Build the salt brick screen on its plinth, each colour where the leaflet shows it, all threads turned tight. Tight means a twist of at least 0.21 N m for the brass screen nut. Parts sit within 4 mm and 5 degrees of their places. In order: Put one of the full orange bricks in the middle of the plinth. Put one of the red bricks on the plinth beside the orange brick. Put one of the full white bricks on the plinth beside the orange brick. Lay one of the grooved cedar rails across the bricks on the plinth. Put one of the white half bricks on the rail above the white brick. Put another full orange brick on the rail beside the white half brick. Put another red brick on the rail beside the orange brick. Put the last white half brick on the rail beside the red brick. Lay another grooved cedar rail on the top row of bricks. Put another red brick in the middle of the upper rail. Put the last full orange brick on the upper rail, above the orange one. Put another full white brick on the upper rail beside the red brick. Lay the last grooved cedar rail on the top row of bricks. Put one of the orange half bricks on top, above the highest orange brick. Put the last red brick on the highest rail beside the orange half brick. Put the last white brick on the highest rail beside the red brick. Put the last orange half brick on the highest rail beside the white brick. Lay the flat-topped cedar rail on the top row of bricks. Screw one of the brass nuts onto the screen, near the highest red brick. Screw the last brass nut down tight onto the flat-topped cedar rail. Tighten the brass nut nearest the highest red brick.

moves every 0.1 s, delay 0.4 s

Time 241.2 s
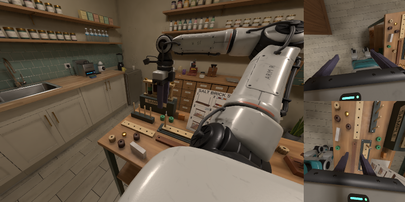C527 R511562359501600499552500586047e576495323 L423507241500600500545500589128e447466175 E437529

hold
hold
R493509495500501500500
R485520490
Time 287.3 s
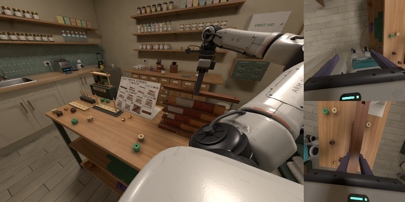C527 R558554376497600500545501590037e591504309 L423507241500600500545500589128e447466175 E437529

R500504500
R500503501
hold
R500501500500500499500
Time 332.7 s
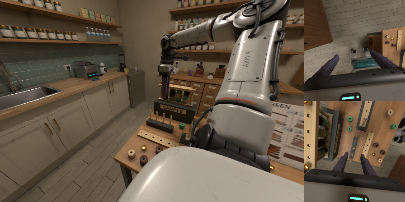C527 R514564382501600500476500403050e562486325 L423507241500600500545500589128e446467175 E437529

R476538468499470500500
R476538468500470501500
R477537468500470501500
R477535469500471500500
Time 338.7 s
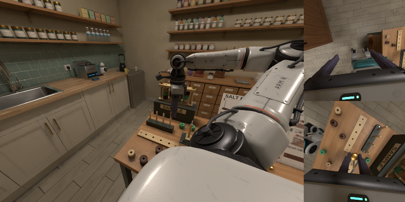C527 R528576361500600499498501600029e588505317 L423507241500600500545500589128e447466175 E437529

R521484509500467500500
R522485509499467500500
R522485509500468499500
R521484509501468499500
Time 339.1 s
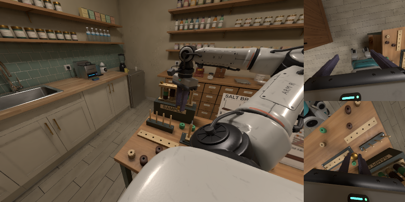C527 R538568366500600500447500585029e591509314 L423507241500600500545500589128e447466175 E437529

R521484509500468499500
R521485509500468500500e500495497
R519486508500470500500e499492496
R518486507501473499500
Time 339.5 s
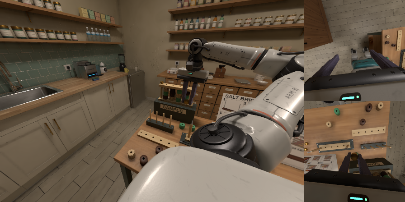C527 R547561370500600499413500550029e593512313 L423507241500600500545500589128e447466175 E437529

R516488507501476499500e499499501
R513491506500480500500e498491497
R508495503500488500500e498490496
hold
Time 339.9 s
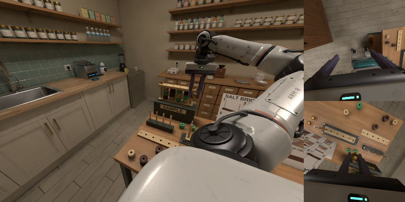C527 R555556373500600499401500513029e593511313 L423507241500600500545500589128e447466175 E437529

R500499500
hold
hold
B497500500
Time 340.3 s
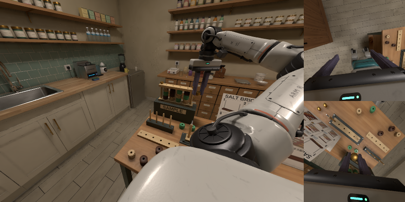C527 R559554374500600499400500494029e593509312 L423507241500600500545500589128e446466175 E437529

B491500500
B483500500
B476500500
B470500500
B464500500
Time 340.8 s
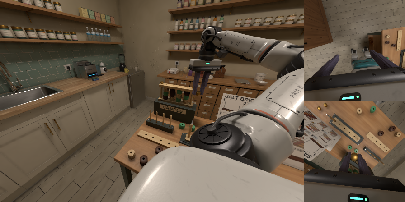C527 R559554374500600499400500494029e594509311 L423507241500600500545500589128e448466174 E437529

B458500500
B453500501
B448500501
B444500500
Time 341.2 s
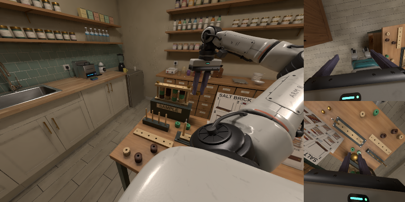C527 R559554374500600499400500494029e593509311 L423507241500600500545500589128e447466174 E437529

B440500500
B436500500
B433500501
B431500501
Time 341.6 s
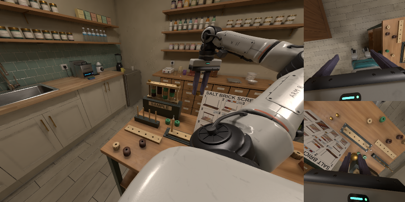C527 R559554374500600499400500494029e596509310 L423507241500600500545500589128e450466173 E437529

B429500500
B428500500
B428500500
B429500501
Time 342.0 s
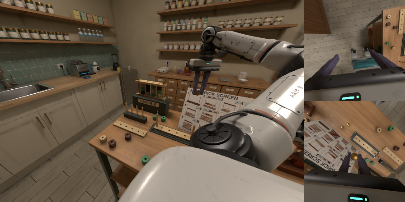C527 R559554374500600500400500494029e596509310 L423507241500600500545500589128e450466173 E437529

B430500501
B431500500
B433500500
B436500500
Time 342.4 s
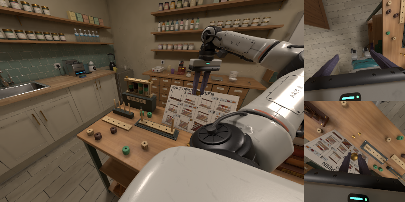C527 R559554374500600500400500494029e596509310 L423507241500600500545500589128e450466173 E437529

B440500500
B444500500
B448500501
B453500501
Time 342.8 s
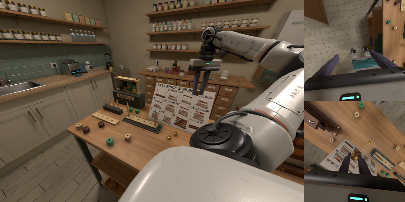C527 R558554374500600500400500494029e596509310 L423507241500600500545500589128e449466173 E437529

B459500500
B465500500
B470500500
B477500500
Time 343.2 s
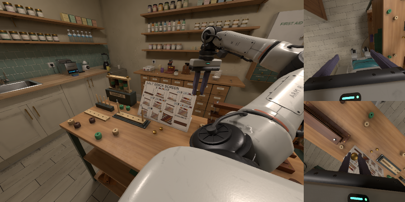C527 R558554374500600500400500494029e595509310 L423507241500600500545500589128e448466174 E437529

B484500500
B491500500
hold
hold
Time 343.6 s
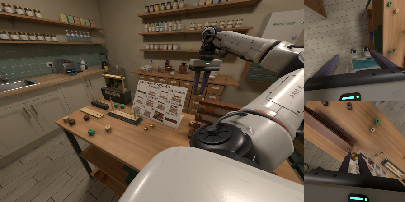C527 R558554374500600500400500494029e592509312 L423507241500600500545500589128e446466175 E437529

R503500498
R507500497
R507499497
hold
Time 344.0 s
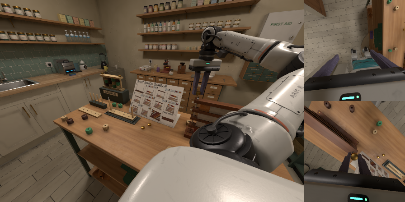C527 R559554374500600500400500494029e593509312 L423507241500600500545500589128e446466175 E437529

hold
hold
R500503500
R500506500
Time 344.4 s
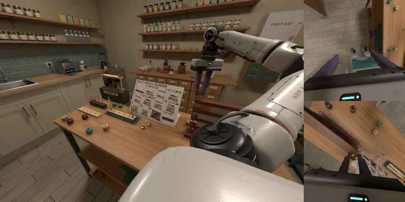C527 R561554373500600500400500494029e594509310 L423507241500600500545500589128e446466175 E437529

R500506500
R500505500
R500504500
R500503500
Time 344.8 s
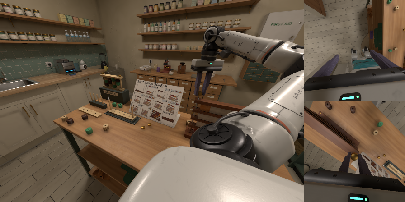C527 R561555373500600500400500494029e594510310 L423507241500600500545500589128e446466175 E437529

R500502500
hold
hold
hold
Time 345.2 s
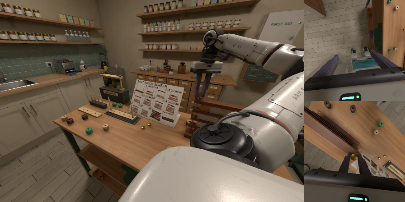C527 R561557373500600500400500494029e594510310 L423507241500600500545500589128e447466175 E437529

hold
hold
hold
R500499500
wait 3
R500502500
R500504500500503500500
R501504500500522500500
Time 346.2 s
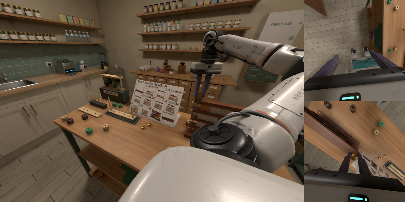C527 R561557373500600500400500494029e594510310 L423507241500600500545500589128e447466175 E437529

R501501500500543500500
R501500500500553500500
R501500500500555500500
R501500500500554500500
R501500500500554500500
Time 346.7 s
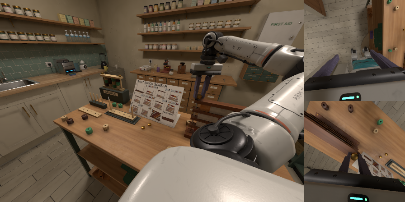C527 R561558373500600499404500526029e594508309 L423507241500600500545500589128e447466175 E437529

R501500500500555500500e496491497
R501500500500555500500e498495498
R501500500500554500500e500499500
R501500500500554500500e500500500
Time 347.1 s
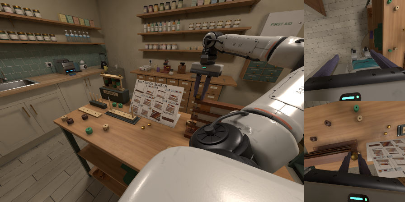C527 R561558373500600500453500588029e592501306 L423507241500600500545500589128e447466175 E437529

R501500500500555500500e500501500
R501500500500555500500e501502501
R501500500500554500500e500500500
R501500500500554500500e499499500
